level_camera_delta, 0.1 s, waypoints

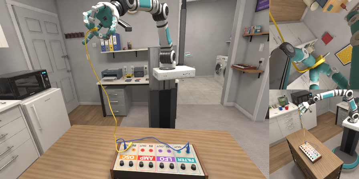R -153 -65 508, -48 53 -70, -41 -84 -35, 7, tips 0 -11 132, 89 -29 145, 7 9 132, -7 10 132, -89 -29 145. Base. Camera 505, -2 33 95, 100 7 0

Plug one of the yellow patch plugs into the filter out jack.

R500500500500500500493t500513489i501500500m493490490r508489489l499500500 B500500500
